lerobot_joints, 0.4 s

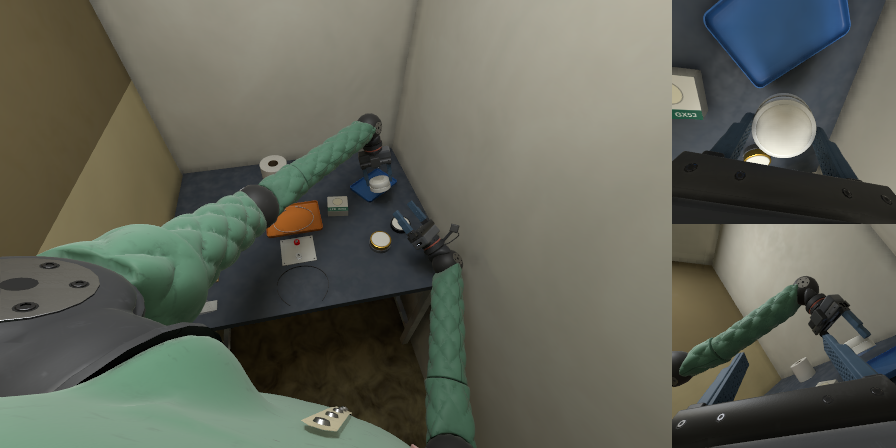R joints 12 -7 -11 77 114 -59 -83, 785 116 192, 36 84 41, 91 -21 -36, 96. L joints 49 22 -38 56 60 -90 40, 954 257 125, -8 -32 -95, 44 -86 25, 74. Torso joints 916. Camera 135 38 870, 57 28 -77, 44 -90 0
{"right_j1.pos": 11.7, "right_j2.pos": -7.4, "right_j3.pos": -10.6, "right_j4.pos": 77.3, "right_j5.pos": 114.4, "right_j6.pos": -58.7, "right_j7.pos": -83.5, "right_grip.pos": 87, "left_j1.pos": 48.6, "left_j2.pos": 22.2, "left_j3.pos": -37.8, "left_j4.pos": 55.8, "left_j5.pos": 59.9, "left_j6.pos": -90.4, "left_j7.pos": 40.3, "left_grip.pos": 67, "t1.pos": 915.5}

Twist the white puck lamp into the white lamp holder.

{"right_j1.pos": 11.6, "right_j2.pos": -7.3, "right_j3.pos": -10.6, "right_j4.pos": 77.5, "right_j5.pos": 114.3, "right_j6.pos": -58.7, "right_j7.pos": -83.5, "right_grip.pos": 87, "left_j1.pos": 54.3, "left_j2.pos": 18.9, "left_j3.pos": -46.2, "left_j4.pos": 43.5, "left_j5.pos": 44.9, "left_j6.pos": -78.9, "left_j7.pos": 36.4, "left_grip.pos": 54, "t1.pos": 915.6}
